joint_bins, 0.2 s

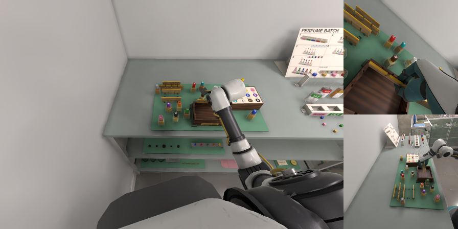R joints 9 24 109 10 -83 24, 475 -370 90, 0 0 -100, 95 -31 0, 0, tips 15 42 124, 24 51 125, 6 52 124, -10 43 57, -22 41 52. Torso joints 422. Base. Camera 64 -25 656, 57 -16 -80, -28 -96 0

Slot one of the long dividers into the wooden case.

121 127 132 126 131 130 1 128 127 129 128 128 128 128 128 128 128 128 128 128 128 128 128 128 128 128
